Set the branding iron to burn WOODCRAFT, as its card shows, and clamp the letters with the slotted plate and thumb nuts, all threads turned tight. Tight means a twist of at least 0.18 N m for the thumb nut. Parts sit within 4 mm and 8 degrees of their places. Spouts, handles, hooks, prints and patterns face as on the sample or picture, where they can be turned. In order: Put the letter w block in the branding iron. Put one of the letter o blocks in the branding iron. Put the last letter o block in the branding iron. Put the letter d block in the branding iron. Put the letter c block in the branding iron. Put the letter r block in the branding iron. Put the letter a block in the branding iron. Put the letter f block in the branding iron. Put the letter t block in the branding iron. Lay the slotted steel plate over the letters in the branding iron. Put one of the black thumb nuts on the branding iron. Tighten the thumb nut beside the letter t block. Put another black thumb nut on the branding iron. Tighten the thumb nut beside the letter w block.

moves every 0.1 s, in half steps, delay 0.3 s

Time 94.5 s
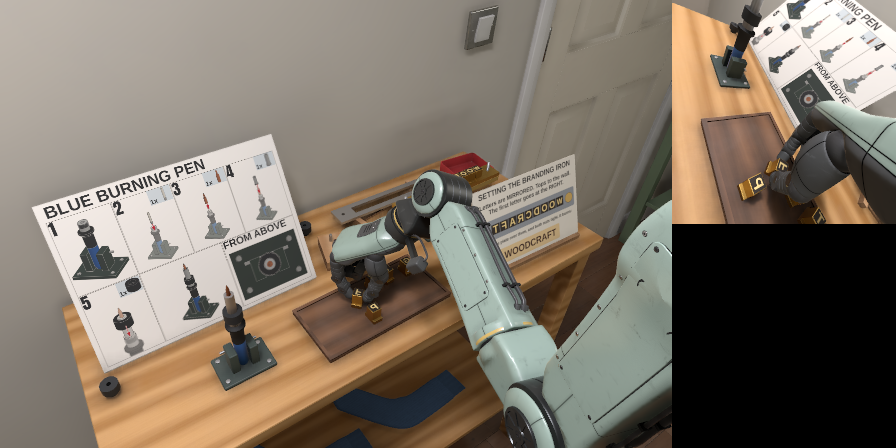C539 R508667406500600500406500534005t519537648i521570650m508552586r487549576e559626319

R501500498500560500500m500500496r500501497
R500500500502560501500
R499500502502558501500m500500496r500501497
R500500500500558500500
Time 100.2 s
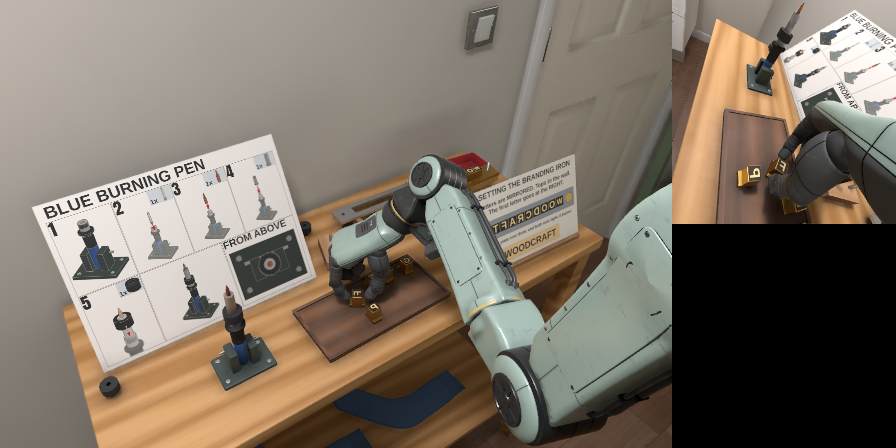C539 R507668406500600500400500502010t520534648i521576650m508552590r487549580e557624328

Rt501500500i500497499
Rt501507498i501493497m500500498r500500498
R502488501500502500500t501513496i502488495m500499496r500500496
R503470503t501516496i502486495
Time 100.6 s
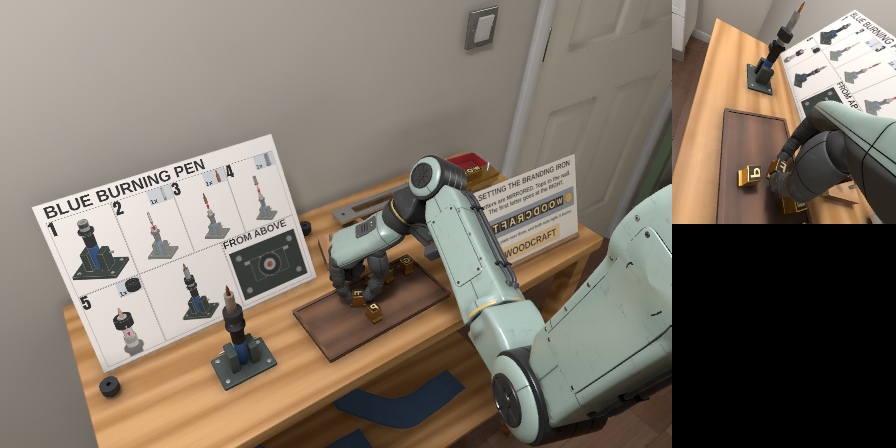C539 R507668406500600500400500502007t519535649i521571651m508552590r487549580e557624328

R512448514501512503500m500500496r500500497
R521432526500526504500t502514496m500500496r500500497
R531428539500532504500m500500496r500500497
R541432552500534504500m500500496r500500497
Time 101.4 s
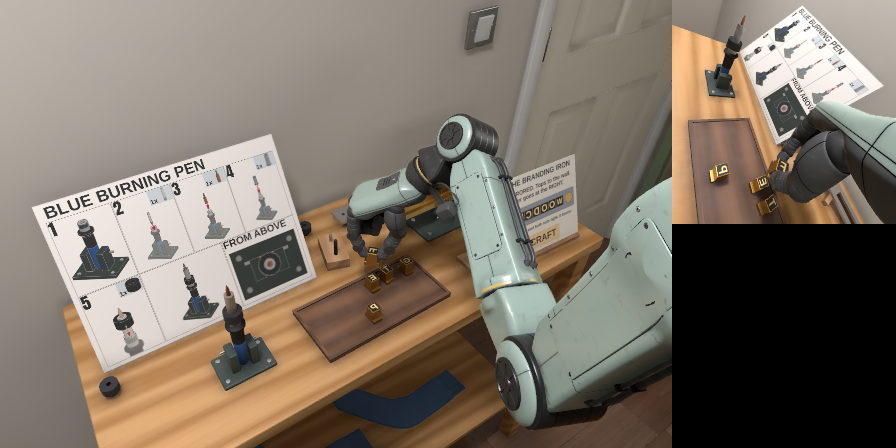C539 R518646420495600501407495536004t519537648i521570650m508552580r487550571e559622333

R557474576503536503500m500501498r500501498
R554482577503536503500
R555490580506538502500m500502499r500501499
R553500579506538502500
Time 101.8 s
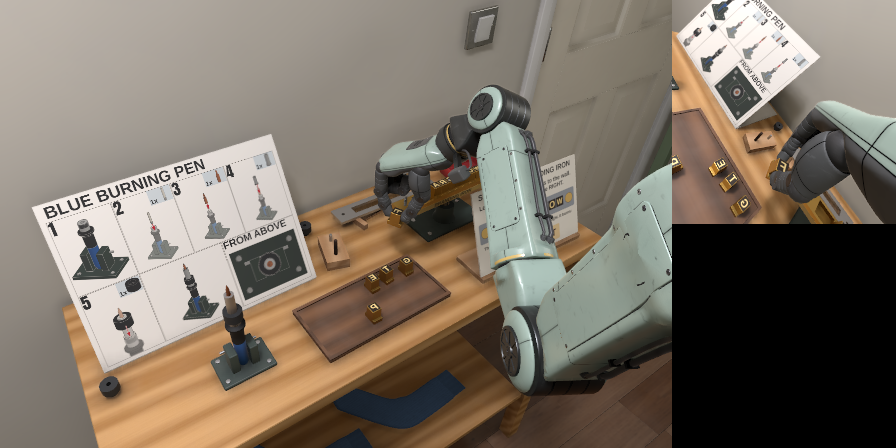C539 R529639435492600504419492557005t519537648i521570650m508552577r487550569e562620341

R549514575506536502500
R542526570506534502500
R529534554504528500500
R513534531504520500500
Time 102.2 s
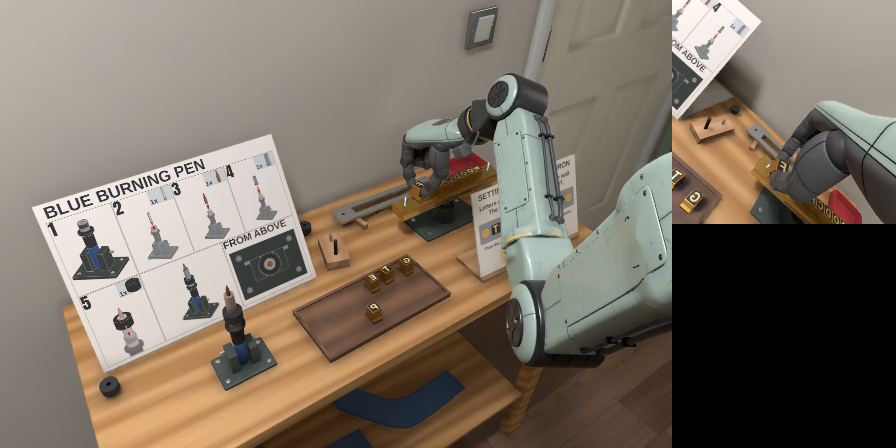C539 R541639453491599509438488578005t519537648i521570650m508554576r487551568e565617347

R503524514504512500500
hold
R498502499
hold
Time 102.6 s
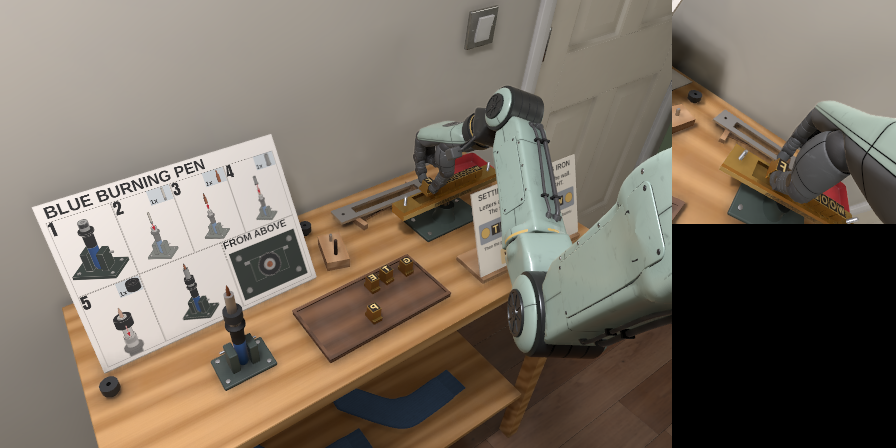C539 R545646461492599512452486587006t519537648i521570650m508554576r487551568e565617348

hold
hold
R497504501
R497508501499500497500
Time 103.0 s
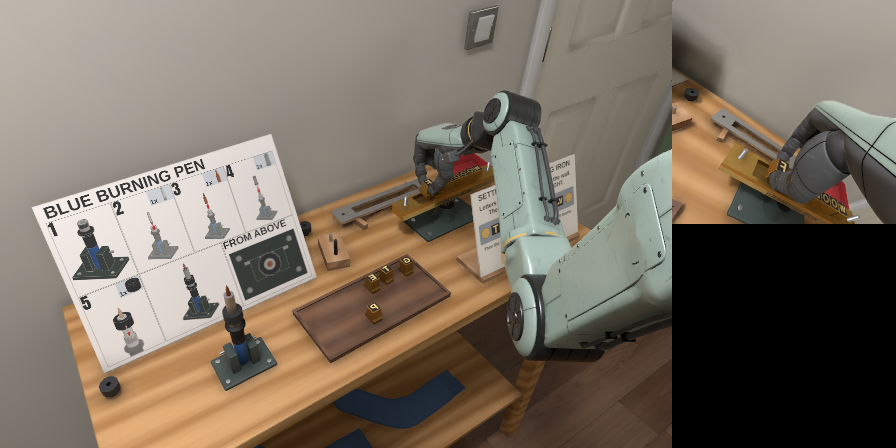C539 R545646461492599512452485587006t519537648i521570650m508554576r487551568e565617348

R500508500
R500506500
R503504497
R504502495
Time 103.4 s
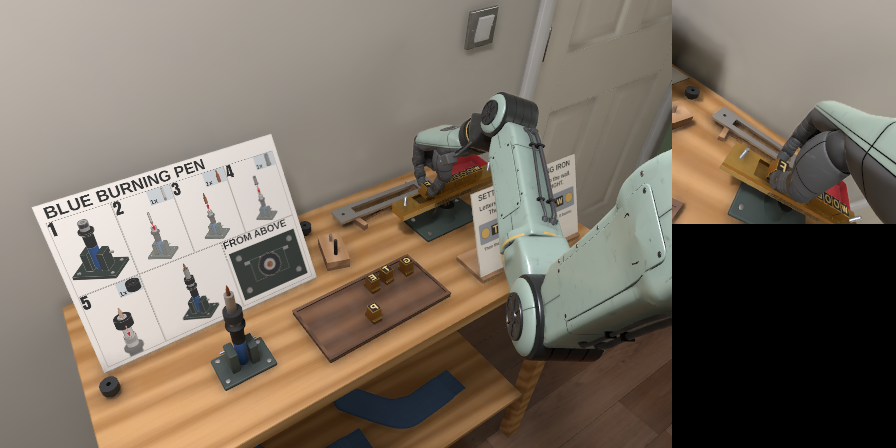C539 R545648462493599512452486587006t519537648i521570650m508554576r487551568e564617348

R503502497498500499500
R502504501494500498500
R501506507490500493500
R501504509485500489500
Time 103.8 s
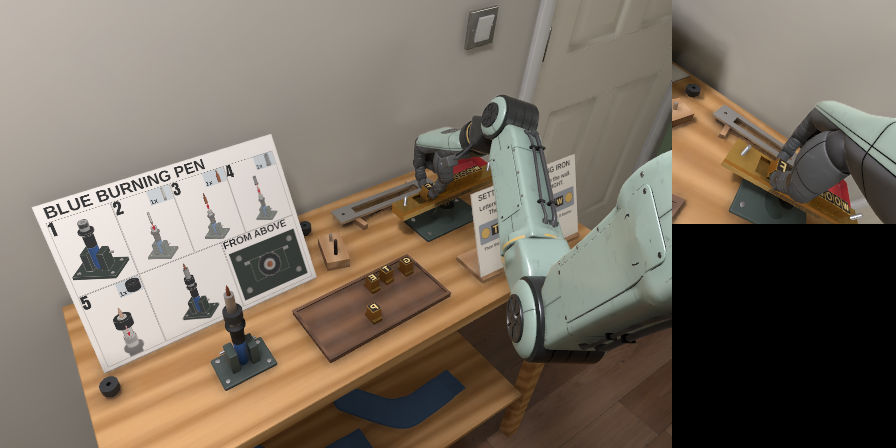C539 R546648461494599512452487587005t519538648i521570650m508554576r487551568e565617347

R499502506488500493500
R498502504495500496500
R499504502
R499502502500500500500
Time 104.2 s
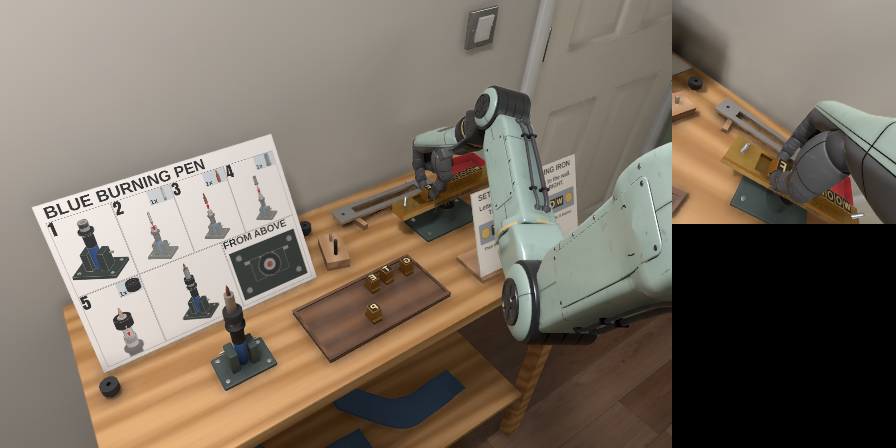C539 R546650462499600502451498587005t519538648i521570650m508554576r487551568e564614353

hold
hold
R500502500t501507498i501493498
Rt500501500i500501500
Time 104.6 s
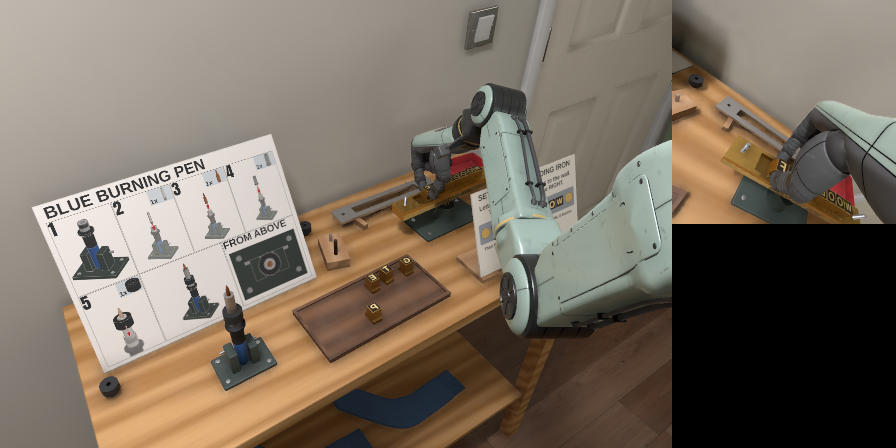C539 R546650462500600502451498587005t519537648i521570650m508554576r487551568e564614354

Rt500499500
hold
Rt500499500i500501500
Rt500499500
Rt500495500i499505500m500500501r500500501
Rt501493500i499508500m500501504r500498505
Rt500496500m500498508r500499506
Rt500499500m500496507r500499507
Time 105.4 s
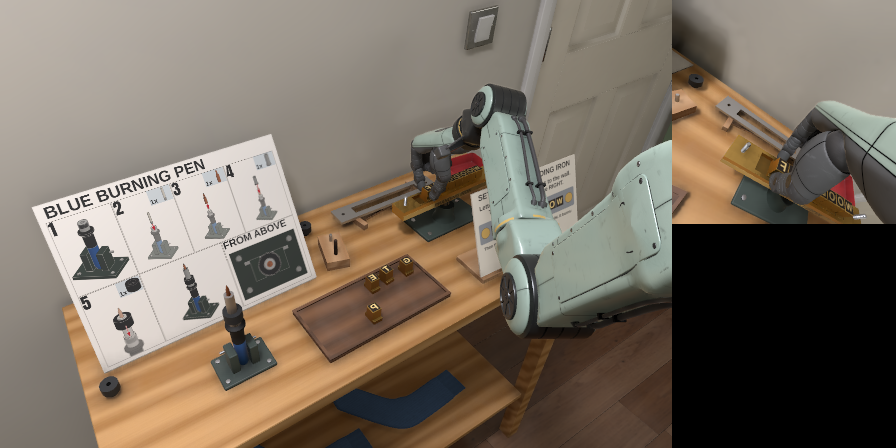C539 R546651462500600502451498587013t519533648i521575650m508554577r487551568e564614354

R499490497t500502500m499499507r500499506
R498472495m499500505r500499505
R489458480498498499500m500500503r500499503
R476452459498494499500m500500502
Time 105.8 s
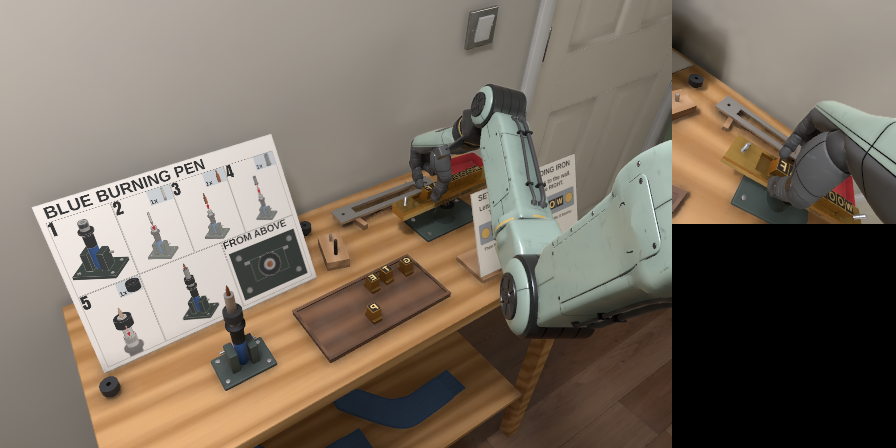C539 R546650462500600502451498587016t519530648i520581650m508551585r487549576e564614353

R464464437500492500500r500500501
R456488419498492499500m500501501
R452510412497492501500
R452524414497492501500
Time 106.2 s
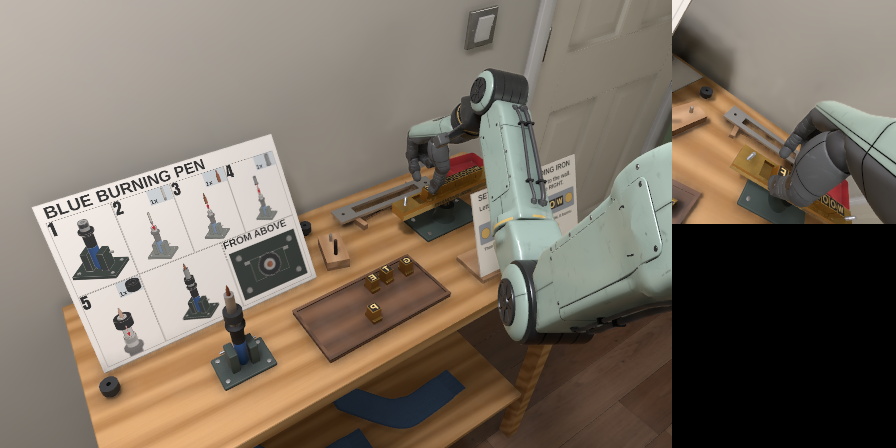C539 R541641454500600502448498586016t520532648i520581650m508552589r487548579e562616349

R453538417498492499500
R456548420498492499500
R461554429497492501500
R469560441497492501500
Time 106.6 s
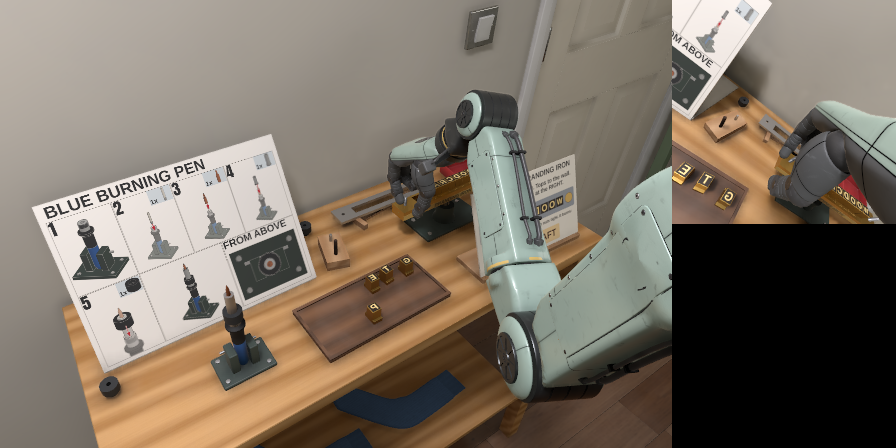C539 R530645435500600502443499582016t520532648i520581650m508552589r487549580e560622333

R477558458497492501500
R488548477
R495528491500498500500
R499512497
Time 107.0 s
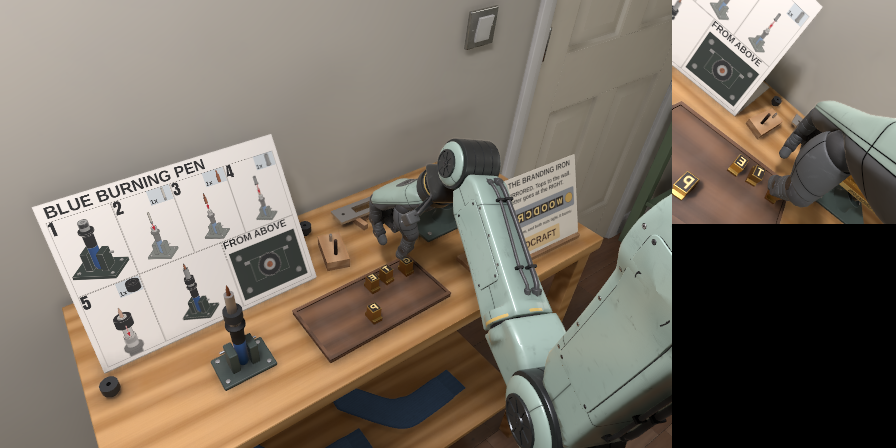C539 R523658421500600501439500579016t520532648i520581650m508552589r487549580e560626320

hold
hold
R498508504
R497520507499500502500
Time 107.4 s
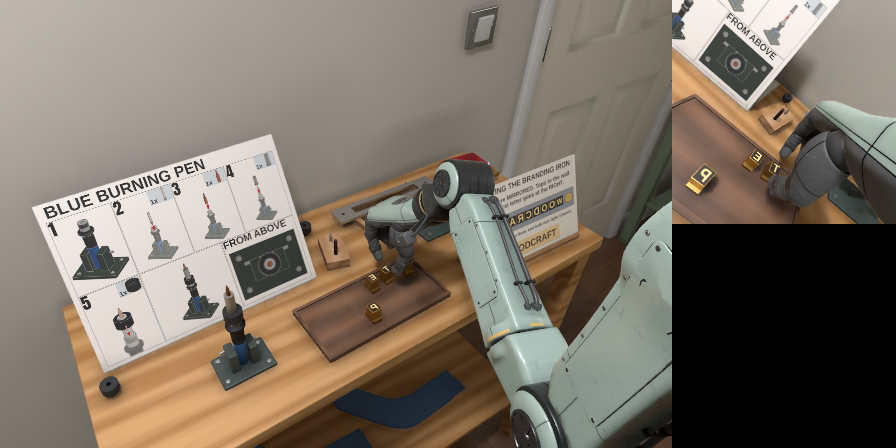C539 R522662420500600501438500578016t520532648i520581650m508552589r487549580e560626318

R498524506
R501524503i500498500
R500518500t500504500i500495500
R500512500i500495500
